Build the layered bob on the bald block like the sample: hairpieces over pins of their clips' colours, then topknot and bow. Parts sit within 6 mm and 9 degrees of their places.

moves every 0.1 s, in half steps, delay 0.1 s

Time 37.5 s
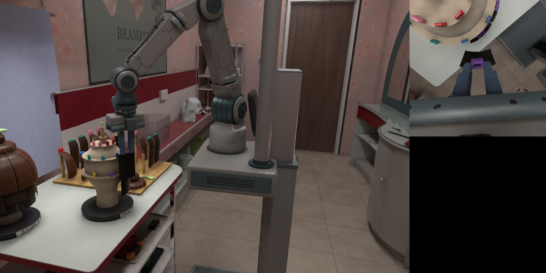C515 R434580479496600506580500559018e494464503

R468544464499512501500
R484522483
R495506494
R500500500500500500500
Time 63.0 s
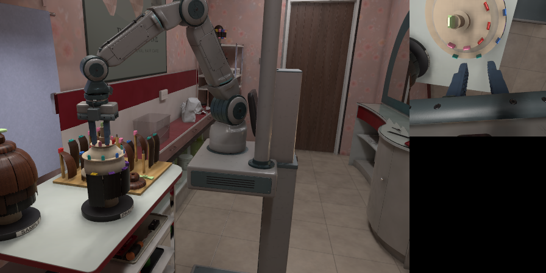C515 R418567483498600507600502501030e486465510

R550486593501466499500
R527496601501466499500
R501500606501466499500
R484506608501466499500
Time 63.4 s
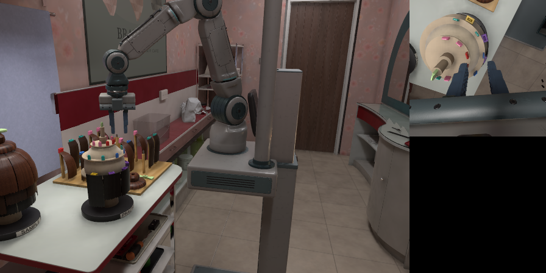C515 R427564502497600507597501524030e497458523

R480514610500464500500
R480522607500466500500
R482528606500466500500
R480534604501466499500
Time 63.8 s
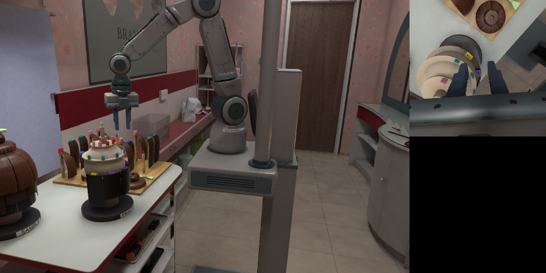C515 R423567524496600506588501547030e498457529

R480534604501466499500
R482534603500466500500
R480532604501466501500
R480532604501466501500
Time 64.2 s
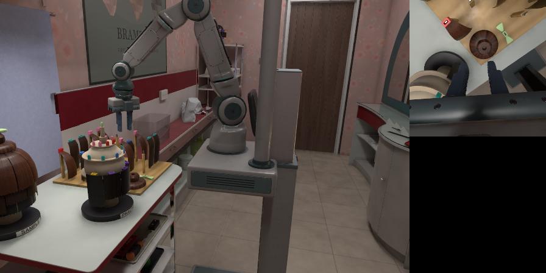C515 R420574546495600505575501567030e491459534

R479532603501466501500
R482534603500466500500
R480534604500466500500
R480534604500466500500
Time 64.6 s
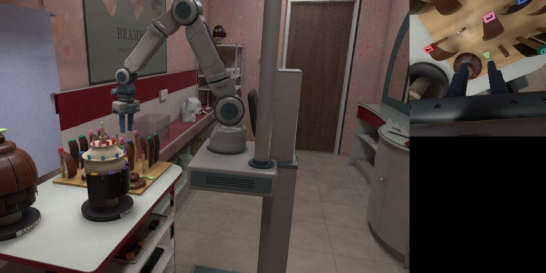C515 R417581567493600504557500582030e483462542

R480534604501466501500
R482538600501468501500
R482540594501470501500
R487538573500476500500
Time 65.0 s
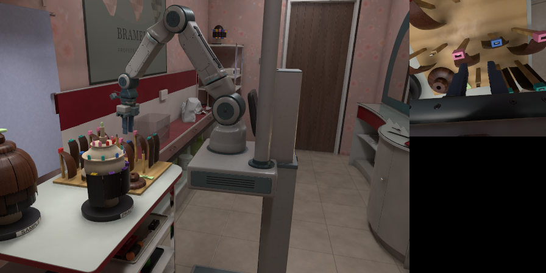C515 R413589591492600503534500594030e473470558

R493532548500484500500
R497518520
R498508507
hold
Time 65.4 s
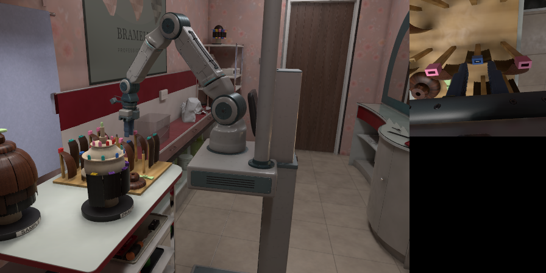C515 R412594597492600502527500596030e470474563

hold
R500518500
R499538499499498501500
R499540499
